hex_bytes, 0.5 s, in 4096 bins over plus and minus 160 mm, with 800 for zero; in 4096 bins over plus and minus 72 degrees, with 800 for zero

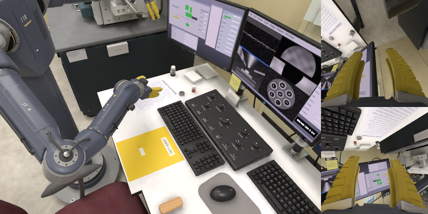R -49 674 798, 35 52 78, -81 -26 53, 78. L -28 540 1313, 38 93 5, -8 -1 100, 60. Camera 1616, 0 72 70, 100 0 0

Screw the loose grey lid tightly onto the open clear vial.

81E7FC99A6F76AB6F95558264B89227EF7027FA7A7
